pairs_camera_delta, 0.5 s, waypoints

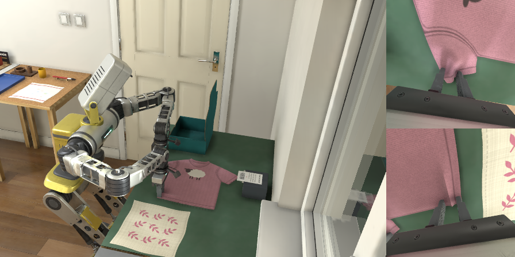R -150 293 1675, -4 86 50, -22 48 -85, 27. L -167 180 1866, -5 86 50, -23 48 -85, 27. Base. Camera 1124, 5 -86 -51

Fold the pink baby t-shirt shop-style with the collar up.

R: position x=+1 y=+0 z=+6 rotation rx=+0.3 ry=-0.3 rz=+0.5 grip=-17 | L: position x=+0 y=+4 z=+0 rotation rx=+0.4 ry=+0.0 rz=+0.1 grip=-18 | base forward=+0 left=+0 turn_left=+0.0
